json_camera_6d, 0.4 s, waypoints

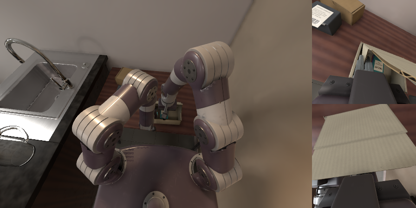R 60 54 738, -1 53 84, 100 5 -3, 0. L -34 28 822, 6 -30 95, 99 -12 -10, 6. Base. Head 3 57. Camera 1619, 0 -54 -84
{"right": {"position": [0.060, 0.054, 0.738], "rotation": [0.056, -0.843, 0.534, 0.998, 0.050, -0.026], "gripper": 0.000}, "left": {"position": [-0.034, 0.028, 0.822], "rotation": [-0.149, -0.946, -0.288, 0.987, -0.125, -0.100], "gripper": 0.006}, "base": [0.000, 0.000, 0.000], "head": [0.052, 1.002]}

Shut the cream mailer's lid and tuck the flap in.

{"right": {"position": [0.062, 0.062, 0.755], "rotation": [0.056, -0.843, 0.534, 0.998, 0.050, -0.026], "gripper": 0.000}, "left": {"position": [-0.035, 0.028, 0.822], "rotation": [-0.156, -0.945, -0.287, 0.986, -0.131, -0.105], "gripper": 0.000}, "base": [0.000, 0.000, 0.000], "head": [0.053, 1.001]}
